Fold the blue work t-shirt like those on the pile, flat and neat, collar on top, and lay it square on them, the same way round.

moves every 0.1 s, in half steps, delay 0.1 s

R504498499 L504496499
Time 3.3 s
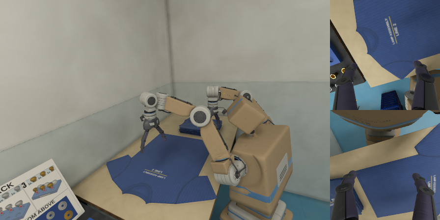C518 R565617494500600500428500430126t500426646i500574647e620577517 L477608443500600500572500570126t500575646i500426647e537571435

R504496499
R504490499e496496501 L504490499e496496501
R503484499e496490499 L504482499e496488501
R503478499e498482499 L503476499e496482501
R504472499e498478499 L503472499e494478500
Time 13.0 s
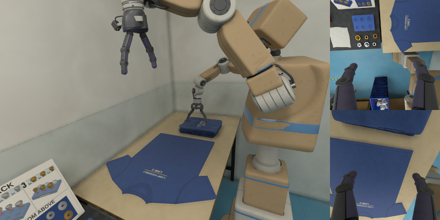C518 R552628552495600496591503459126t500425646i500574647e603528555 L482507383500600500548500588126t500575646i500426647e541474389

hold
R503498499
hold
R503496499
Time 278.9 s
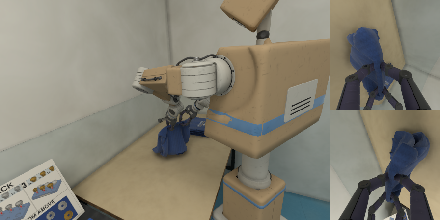C518 R517610518436566539537571440000t500506642i500523645e608531505 L496611505478569568462429559001t500495643i500477645e479524426

R521536471496500499500 L519536469496500499500
R521536471496500499500 L519536470496500499500
R520536473e494522492 L519536470
R518536472498500499500e494518492 L519536470499502497500
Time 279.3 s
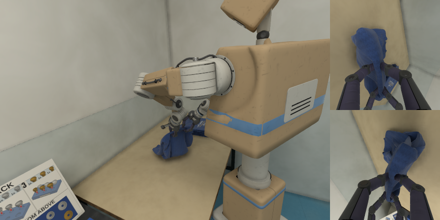C518 R521619511437568537538569438000t500506642i500523645e608536504 L500619498478571567462431561001t500495643i500477645e480530426

R519538470496500499500 L517536470e499534491
R519538470 L516536472498500499500e498542487
R518538472 L518538472
R517536474e504534489 L515538474498500499500
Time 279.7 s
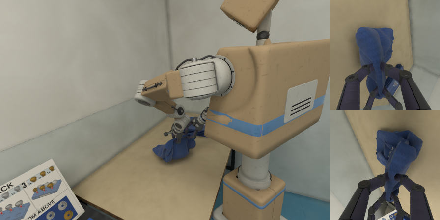C518 R525629505437569536539568437000t500506642i500523645e608542502 L504629492479572566461432562001t500495643i500477645e480539423

R517540474499500497500e510542489 L518540472e505536491
R517540474e509540486 L517538474e505540487
R517540474e510540484 L515540474e508538488
R517538476e510542482 L513540475e510536489
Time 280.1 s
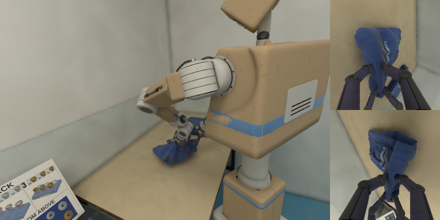C518 R528637500438570535539567437000t500506642i500523645e609549500 L507637487479573565461433563001t500495643i500477645e481545422

R516540478e508538482 L514542477e510540484
R516540478e507538479 L514540477e510540482
R515542475e510542476 L514540477e513540481
R514540477e514544473 L514540477e515540482
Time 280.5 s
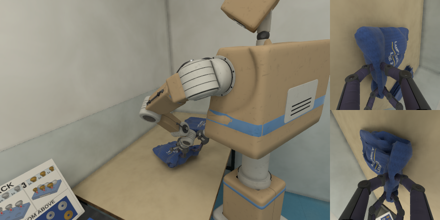C518 R531648495438570535539567437000t500506642i500523645e612560494 L511648482480573565461433563001t500495643i500477645e484556418

R516540478e514540473 L515540475e515538480
R518538479e507534473 L515538475e515538480
R516534478e507532473 L512534477500500500500e515534480
R514528477e511530474 L512528479e515526486
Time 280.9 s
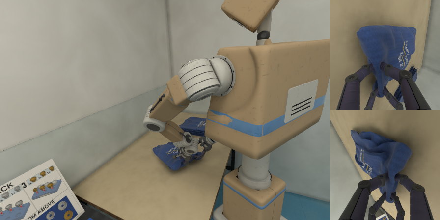C518 R534657490438570535539567437000t500506642i500523645e614568489 L513657477480573565461433563001t500495643i500477645e488564413

R513522479e509524480 L513522481e512520489
R513516481 L513516481e510518489
R512512483 L510512482e506516487
R509510486 L507510486e506514489
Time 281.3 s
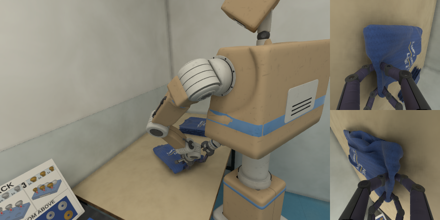C518 R536661487438570535539567437000t500506642i500523645e616571485 L516661474480573565461433563001t500495643i500477645e490567411

R508506490 L504506489
R506502494 L505502491
R506500496e506506496
L501500496
